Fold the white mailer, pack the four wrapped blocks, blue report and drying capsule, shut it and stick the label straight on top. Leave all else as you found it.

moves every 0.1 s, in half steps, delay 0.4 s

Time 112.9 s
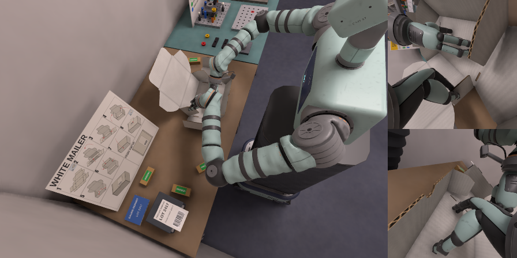C562 R500721397495600500461498408081t512493603i518588605m502590605e563664466 L473707382429569489492476403000t513463604i514454605m505462553e503671292

Rm499491502
Rt504501500
hold
Rt504501500
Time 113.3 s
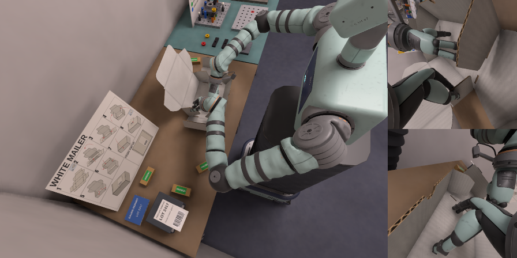C562 R500721397495600500460498408081t513493603i518588605m502590605e563664466 L475708381427567492491479403000t513463604i514455605m505462553e504672290

Rm499491502
hold
R501512506t502505503i500498501m500491502
R501502506t500514503i500492501m500490501
R501488506502502497500t500517501i500488500m501487500
R505466522500500496500t499511500i500489500
R509442539500498496500t499506499i500490500m501490500
R511434542499506494500t499507499i500488500m500488500 L502508497498500499500
R512434536498518496500t500511500i500488500m500488500
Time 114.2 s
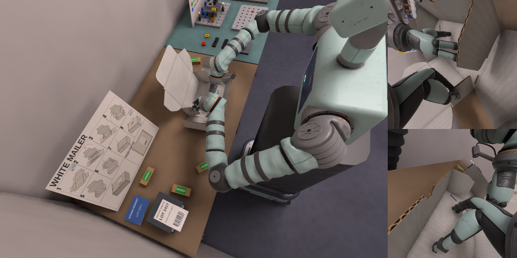C562 R500721398496600501460499408073t514498605i518583606m503586606e563663467 L475708381427568492491479403000t513463604i514455605m505462553e504673290

R510444525499528497500t500511500i500489500m500488500
R507456512499532497500t500509500i500495500m500489500
R507464504500534500500t500503500i500494500m500495500
R508468503499536502500t500503500m500495500
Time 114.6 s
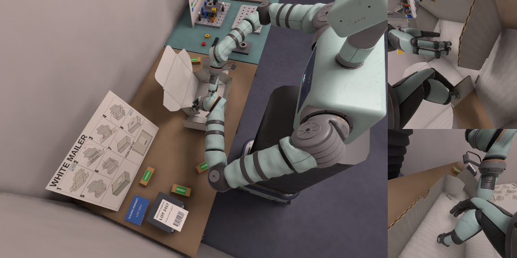C562 R502708407499600500454500411043t513512605i518567606m504569605e567654474 L475708381426567492491479403000t513463604i514455605m505462553e504673290

R511474502499536502500t501511497i500490498m500496499
R514480500499536502500t500500499i500498500m500499500
R520488498499536502500t500499500m500499500
R522492495500534504500i500503501
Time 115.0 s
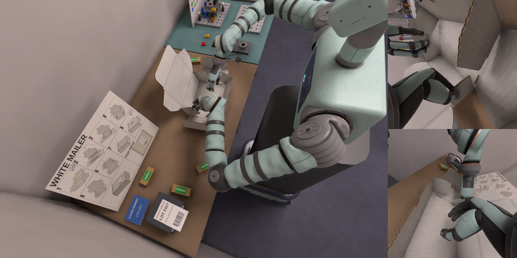C562 R504699409499600500433499426027t513520605i518559606m504560605e571648478 L475708381426567492491479403000t513463604i514455605m505462553e504673290

R522496495498534506500t500498501 Lt506465476i509536472
R526502493498536506500i500501500
R526504493498536506500
R527504491498536506500
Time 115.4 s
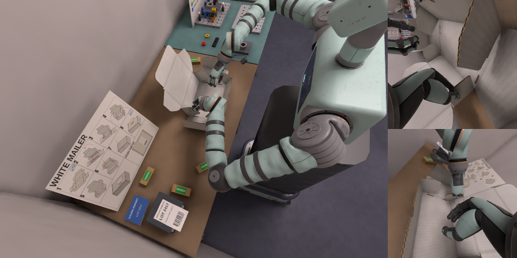C562 R507697409497600500417498444022t513522604i518556605m504558605e574647480 L475708381426567492491479403000t513463604i514455605m505462553e504673290

R527504491498536506500
R525504490498534506500
R525504490498534506500
R527506491500536507500
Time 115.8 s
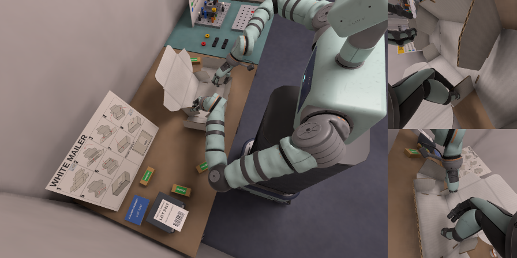C562 R513697408492600500404492472024t513521605i518557605m504557605e576653479 L475708381426567492491479403000t513464604i514455605m505462553e504673290

R527506491500536507500
R527506491498534506500
R521520492500530512500
R510536495504526517500e515554469
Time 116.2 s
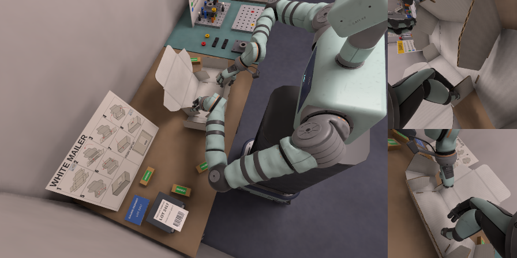C562 R518699407487599501401487496024t513521605i518557605m504557605e576662476 L475708381426567492491479403000t513464604i514455605m505462553e504673290

R498544499505516515500e512530481
R485548502502504508500e505508496
R478550505501500503500e499500502
R477546507e494496501
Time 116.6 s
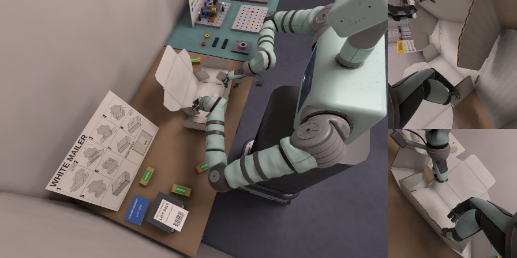C562 R523703406478597505405477522024t513521605i518557605m504557605e578674469 L475708381426567492491479403000t513464604i514455605m505462553e504672290

R478540505e494496498 L499508497
R482534503e494498498
R490518501
R497504501
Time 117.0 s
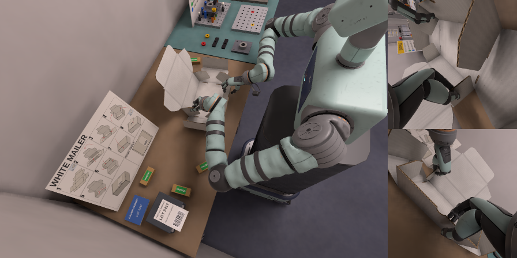C562 R519713407474596507407473524024t513521605i518557605m504557605e578675468 L475708381426567492491479403000t513464604i514455605m505462553e504672290

hold
hold
Rt500502500i500498500m500498500
Rt500505500i500495500m500495500
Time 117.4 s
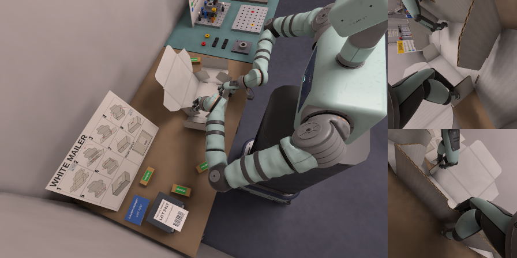C562 R516720407474596507407474524024t513521605i518557605m504557605e577675468 L475708381426567492491479403000t513464604i514455605m505462553e504672290

Rt500505500i500495500
Rt500505500i500494500m500495500
Rt500505500i500494500m500495500
Rt500504500i500494500m500495500
Rt500505500i500494500m500495500
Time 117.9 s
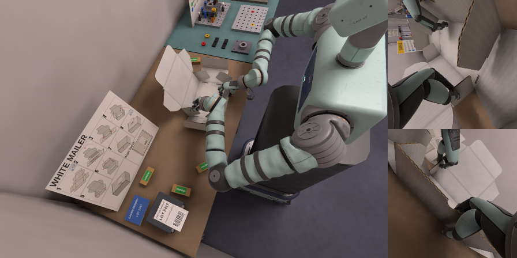C562 R516720408474596507407474524016t513525605i518553606m504553605e577675468 L475708381426567492491479403000t513464604i514455605m505462553e504672290

Rt500505500i500494500m500495500
Rt500505500i500494500m500495500
Rt500502500i500497499
Rt501512495i499489495m500496497
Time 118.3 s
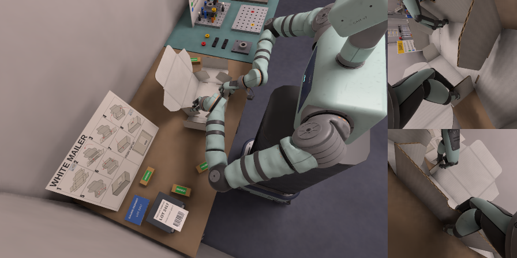C562 R516720408474596507407474524006t513529605i518547606m504548605e577675468 L475708381426567492491479403000t513464604i514455605m505462553e504672290

Rt503526486i498481489m500491494
Rt506537475i497473483m501487491
Rm501488493
Rt506536476i497473483m502488493
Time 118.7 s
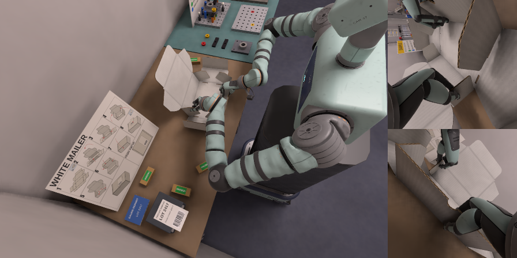C562 R515719408474596507407473524000t513533604i518544606m504545605e577675468 L475708381426567492491479403000t513464604i514455605m505462553e504672290

R499498502498500489500
R494498501493500474500t506536476m503487493
R493498503491500466500
R492500502490500463500
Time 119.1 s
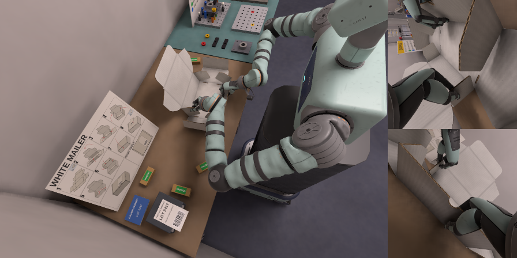C562 R515720407474596507407473524000t513534604i518543605m501544604e577675468 L475708381426567492491479403000t513464604i514455605m505462553e504672290

R491500504492500464500
R492502502491500466500e468470498
R492502502491500466500
R492502502491500466500
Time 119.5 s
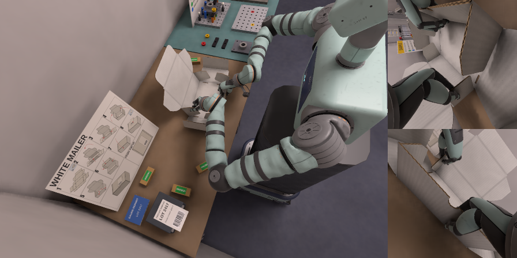C562 R514719408500600500403500525000t513534604i518543605m504544604e572671468 L475708381426567492491479403000t513464604i514455605m505462553e504672290

R494502501493500477500
hold
hold
L505506492493490493500
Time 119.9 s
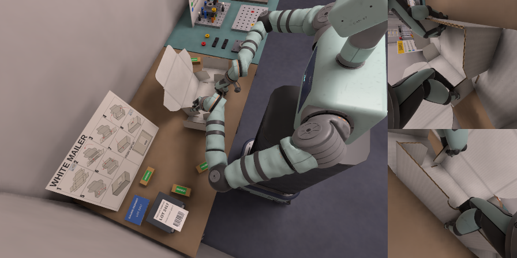C562 R513719408522597495406523524000t513534604i518543605m504544605e566665468 L475708381426567492491479403000t513464604i514455605m505462553e504672290

R498502499499502494500 L511504486491480492500
L513508483502490501500
L517514480513506513500
L517516480518514521500
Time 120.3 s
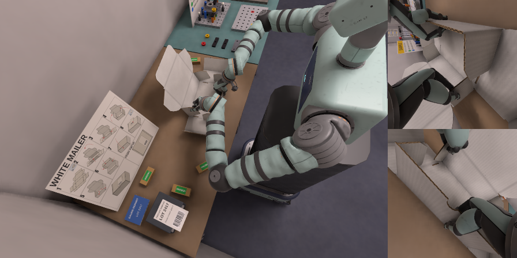C562 R513719408524597494406525523000t513534604i518543605m504544605e566664468 L475708380428569487495477403000t513464604i514455605m505462553e504673291

L517518485518514523500
L517520492513512520500
L518520497509510515500
L512514500505506508500
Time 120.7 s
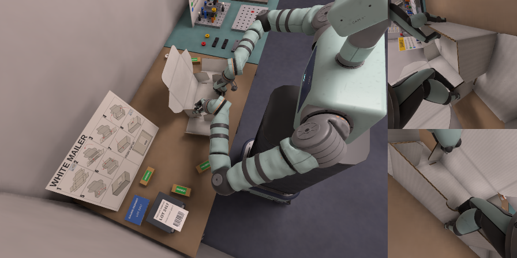C562 R513719408524597494406525524000t513534604i518543605m504545605e565664468 L478709378422562495494485401000t513464604i514455605m505462553e508676285

hold
hold
hold
L501508498502500511500
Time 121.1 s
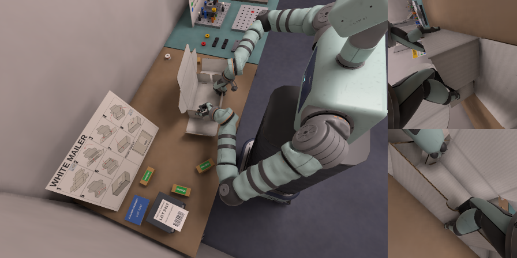C562 R513719408524597494406525524000t513534604i518543605m504545605e565664468 L481711378415552506489492401000t513464604i514455605m505462553e513680280

L501510498504500519500
L501510498501500513500
L503510499
Lt506463475i508535474
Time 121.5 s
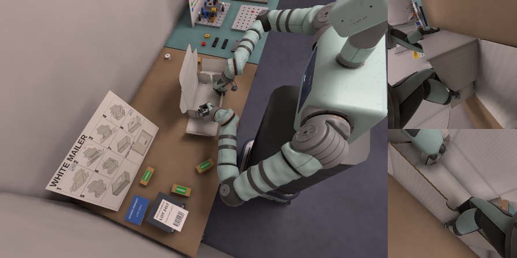C562 R513719408524597494406525524000t513534604i518543605m504545605e565664468 L481711378413548507489493401000t513464604i514455605m505462553e514682279

hold
hold
L502510501501498506500
L502510501502498508500
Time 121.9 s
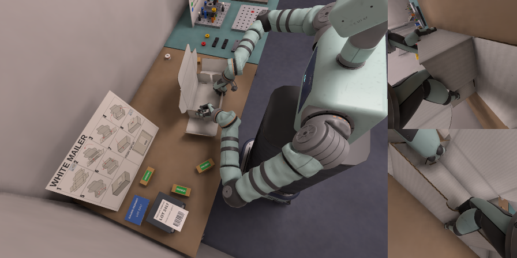C562 R513719408524597494406525524000t513534604i518543605m504545605e565664468 L481711378411544507488493401000t512464604i514455605m505462553e516683279

hold
hold
R501498498500496500500t503528484i498478488m500490494
R499494497503494507500t501510496i499492497m500496498
R499492497504496512500t500499500i500501500m500501500
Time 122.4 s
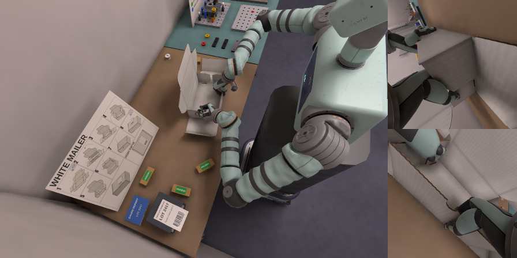C562 R513719408524597494406525524000t513534604i518543605m504545605e565664468 L481711378410542508489494401000t512464604i514455605m505462553e516683279

R502488497503498518500t501499500
R504478498503500521500t501499500i500502500m501503501
R504466500506500520500t501499500i500502500m501503500
R504450500505500518500t500495500i500507500m500506500
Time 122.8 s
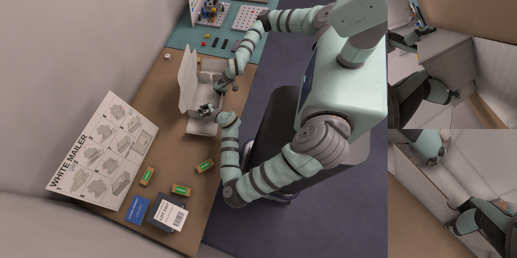C562 R513719408520598496404520521000t512533604i517544606m503544605e567665468 L481711378410543508488494401000t512464604i514455605m505462553e516683279

R503434499503500514500t500489500i500513499m500511500
R502416501502500508500t500485500i500516499m500515500
R501404503501498503500t500482500i500518499m500517500
R494414513498486503500t500481500i500518500m500519500
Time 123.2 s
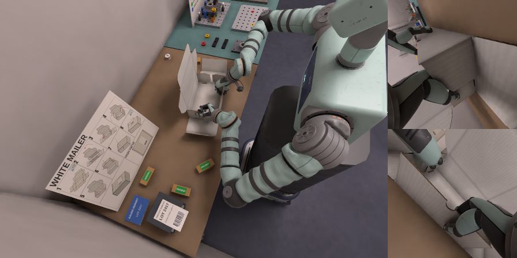C562 R513713407505600499402505521004t513531604i518546606m504547605e568665470 L481711378410543508488494401000t512464604i514455605m505462553e516683279

R490432522496472507500t500480500i500519500m500519500
R488456530495466508500t500481500i500519500m500519500
R489476533495466508500t500483499i500514500m500517500
R487488532495464508500
